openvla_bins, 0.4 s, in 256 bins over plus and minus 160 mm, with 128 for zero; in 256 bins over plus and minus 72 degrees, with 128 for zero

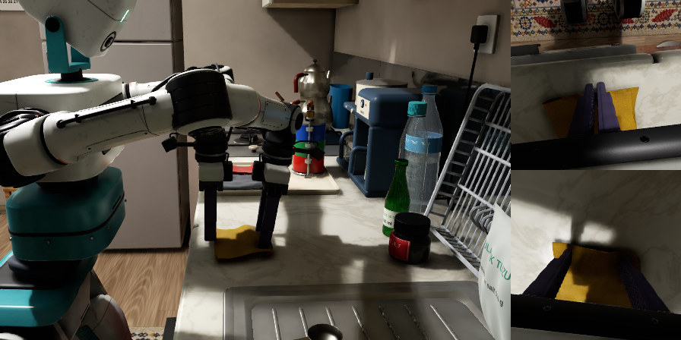R 17 139 1011, -16 95 27, 6 29 -96, 76. L -97 136 1002, -3 96 29, -11 -29 95, 6. Base. Camera 446, 0 -96 -29

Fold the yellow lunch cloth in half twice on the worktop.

128 129 128 128 128 128 152 128 134 128 128 128 128 16 128 128 128
